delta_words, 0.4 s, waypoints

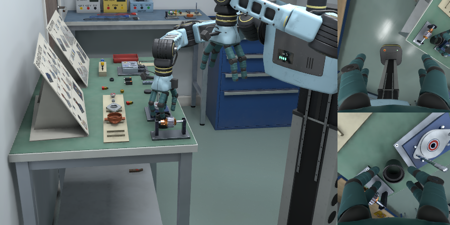R -9 596 1402, 1 100 0, 47 0 88, 57, tips 19 -37 131, 19 37 131, -19 37 131, -19 -37 131. L 166 384 1212, 0 100 0, -63 0 78, 112, tips 19 66 131, 19 -66 131, -19 -66 131, -19 66 131. Base. Camera 657, 1 40 92, 100 -2 0

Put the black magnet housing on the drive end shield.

R down 26 open 1t500500500i500500500m500500500r500500500 L right 0 tipaway 0 B500500500
